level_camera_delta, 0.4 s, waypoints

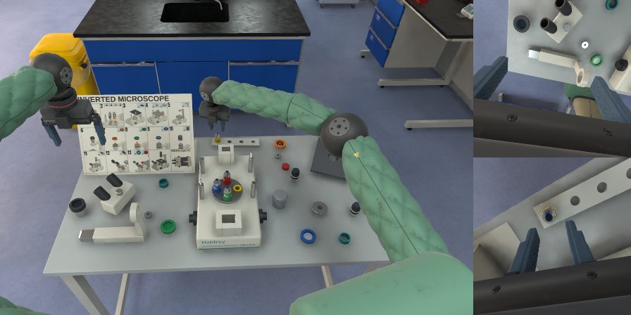R -64 847 1017, 5 98 20, 98 -1 -22, 36. L -418 612 671, 0 100 0, 100 0 6, 110. Camera 950, 1 71 71, 100 -2 0

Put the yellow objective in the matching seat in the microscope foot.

R498564514501498500500 L500500500500500500500
